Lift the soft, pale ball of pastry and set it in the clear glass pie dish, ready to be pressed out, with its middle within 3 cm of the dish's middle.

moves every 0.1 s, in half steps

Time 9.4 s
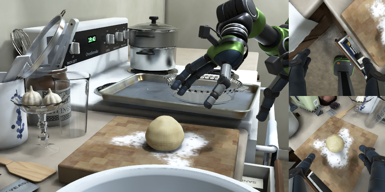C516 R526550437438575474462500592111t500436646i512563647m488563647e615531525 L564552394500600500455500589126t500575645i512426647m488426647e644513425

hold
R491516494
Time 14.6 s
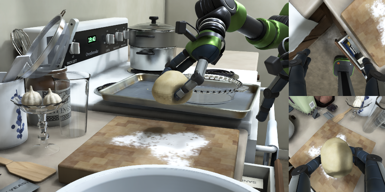C516 R515548440441577476462500593047t500468646i512532647m488532647e607524523 L564553394500600500455500589126t500575645i512426647m488426647e644513425

R530482581500506500500
R539478602500508500500
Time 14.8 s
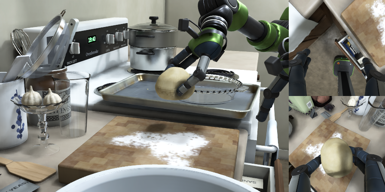C516 R518547446440577477464500593047t500468646i512532647m488532647e609528526 L564553394500600500455500589126t500575645i512426647m488426647e644513425

R544480618500510500500
R547482626500512500500
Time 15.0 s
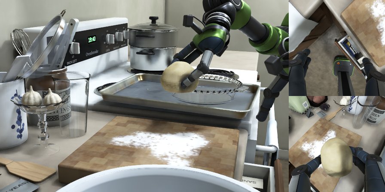C516 R521545456440577478466500594047t500468646i512532647m488532647e613533532 L564553394500600500455500589126t500575645i512426647m488426647e644513425

R546484628500512500500
R548486630500510500500
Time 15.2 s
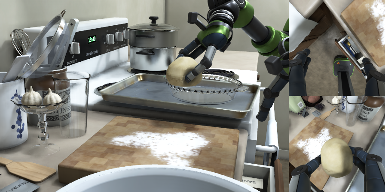C516 R525544466439577480469501595047t500468646i512532647m488532647e618537537 L564553395500600500455500589126t500575645i512426647m488426647e644513425

R548490628500510500500
R548492628502510500500
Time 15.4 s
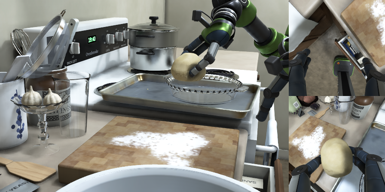C516 R529543477438576481472501596047t500468646i512532647m488532647e622541543 L564553394500600500455500589126t500575645i512426647m488426647e644513425

R548496628502512500500
R548498628502512500500
